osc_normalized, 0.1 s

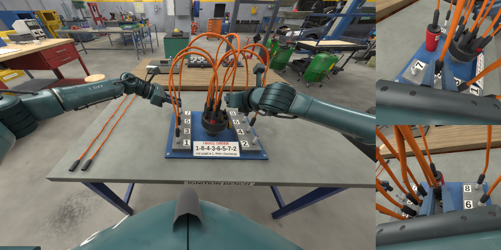R 551 -167 199, 84 21 -50, 24 -97 0, 15. L 599 46 152, 20 -84 -51, -97 -24 1, 15. Base. Head 0 43. Camera 112 0 462, 73 0 -68, 0 -100 0

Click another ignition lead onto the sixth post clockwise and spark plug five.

[0.007, 0.006, -0.019, 0.000, 0.000, 0.000, 1.00, -0.013, -0.002, -0.021, 0.000, 0.000, 0.000, 1.00, 0.000, 0.000, 0.000, 0.000, 0.000]
